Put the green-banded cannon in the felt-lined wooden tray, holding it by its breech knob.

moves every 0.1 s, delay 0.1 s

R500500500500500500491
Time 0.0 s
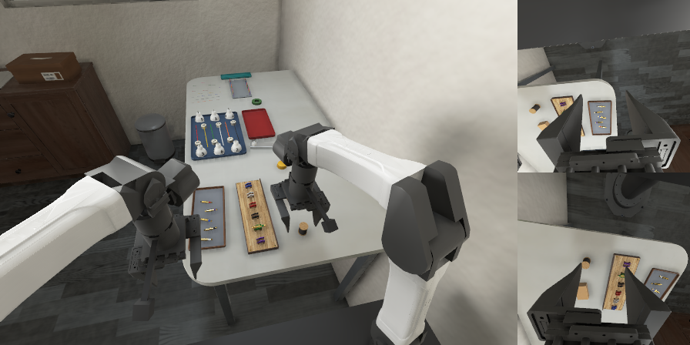C545 R528641335499600500402499480075 L458628296499600501402499482075

R497501501500495500500
R493502504499487500491
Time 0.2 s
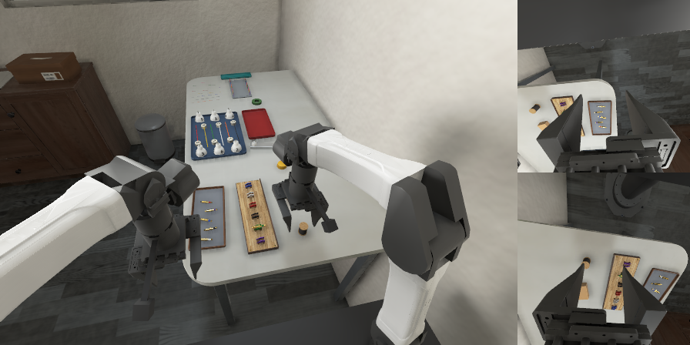C545 R528641335499600500402499479066 L458628296499600501402499482075

R486505509499474500500
R476509516499460500491
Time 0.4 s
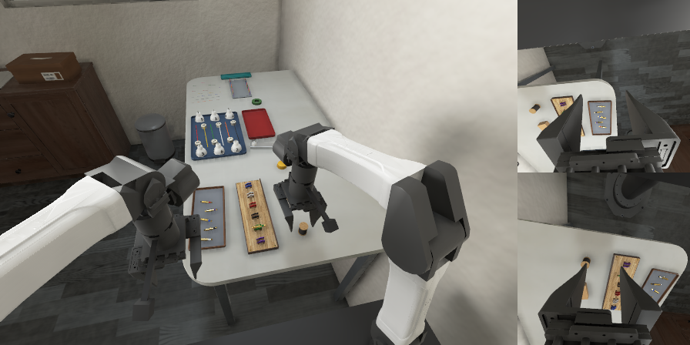C545 R528641335499600500403499477058 L458628296499600501402499482075

R467515523498449500500
R462520528498441499492
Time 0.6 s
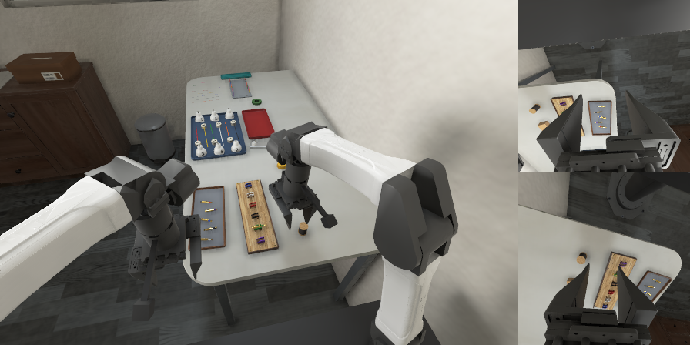C545 R525642337499600501407499463049 L458628296499600501402499482075

R460524531498438499500
R460527532498436499491
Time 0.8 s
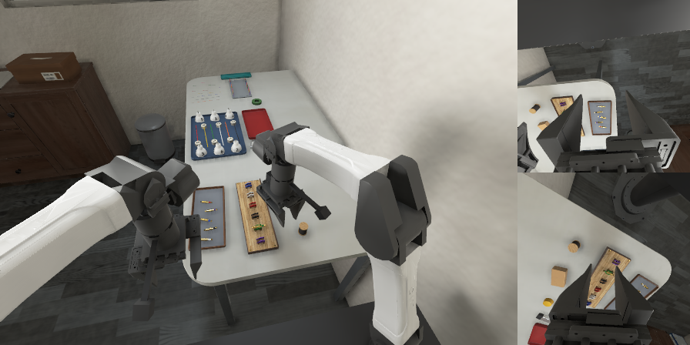C545 R519644342499600500419499441041 L458628296499600501402499482075

R461530530497436499500
R461534529497435498491
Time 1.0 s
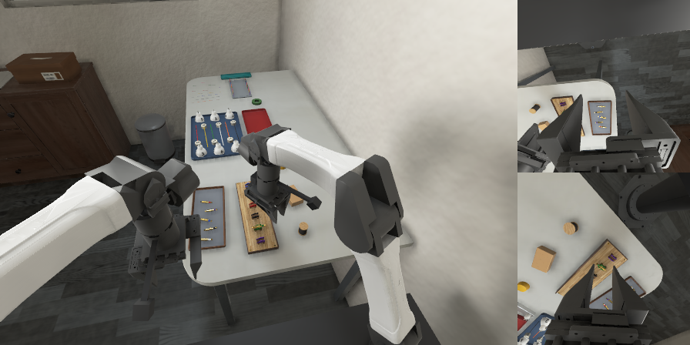C545 R512648346499600500437499422032 L458628296499600501402499482075

R461537528498436498500
R462540527499438498494
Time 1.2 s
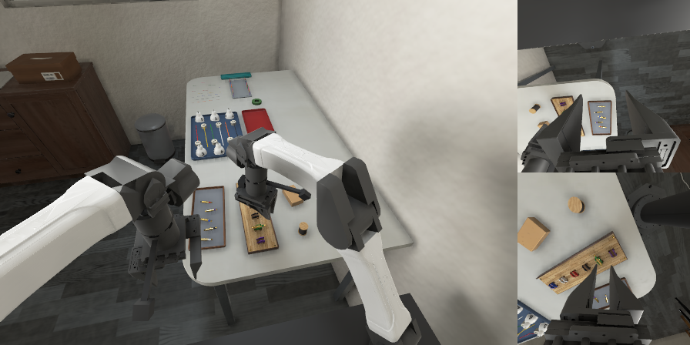C545 R506652351499600500460500408023 L458628296499600501402499482075

R466541523499446499500
R470541519500457499500
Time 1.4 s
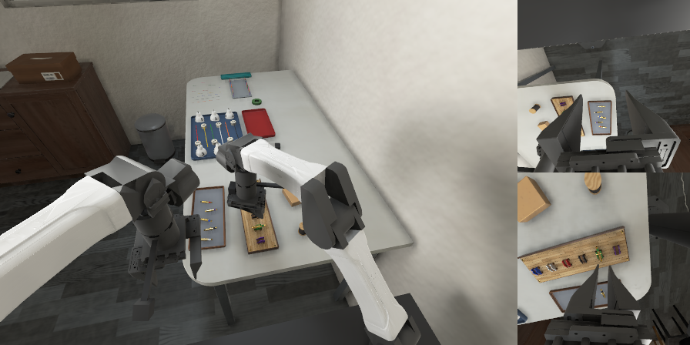C545 R501657354499600500485500401017 L458628296499600501402499482075

R478540513500470499500
R484539507500482499500
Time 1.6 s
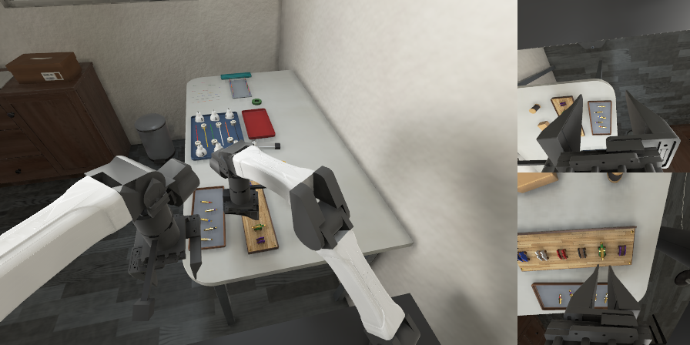C545 R497662356500600499504499400017 L458628296499600501402499482075

R489536502500490500500
R493531499500495499500
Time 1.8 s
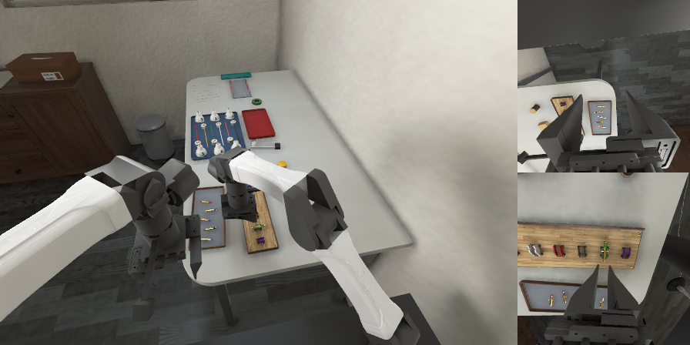C545 R496667357501600498512498401017 L458628296499600501402499482075

R497527497
hold
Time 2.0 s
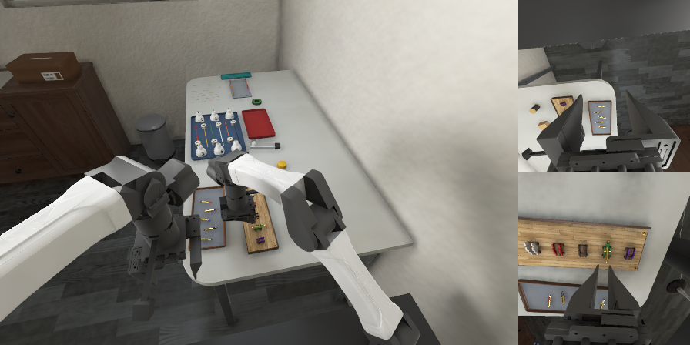C545 R495669357500600499514499401017 L458628296499600501402499482075

hold
hold
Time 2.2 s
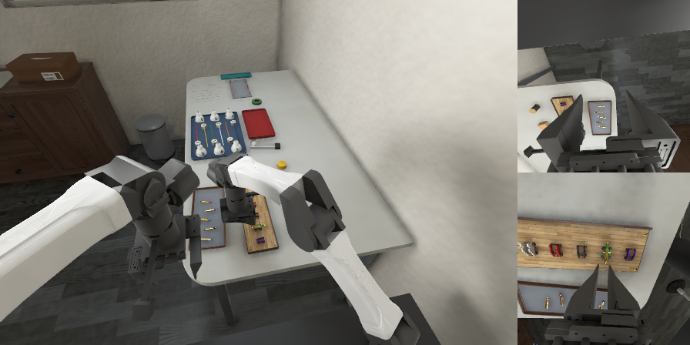C545 R495671357500600499514499401017 L458628296499600501402499482075

R499515497
R499520494498498498500
